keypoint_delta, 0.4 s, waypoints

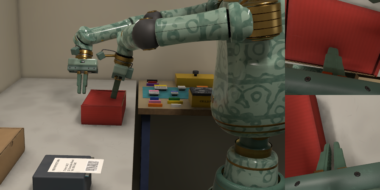R -223 379 1528, -1 91 -42, -100 0 3, 8. L -96 379 1471, -24 97 1, 3 0 100, 0. Base. Camera 1260, 1 25 97, 100 -2 0

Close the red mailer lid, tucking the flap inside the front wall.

R560464533528502506475502507 L498460488501501514500501484 B500500500
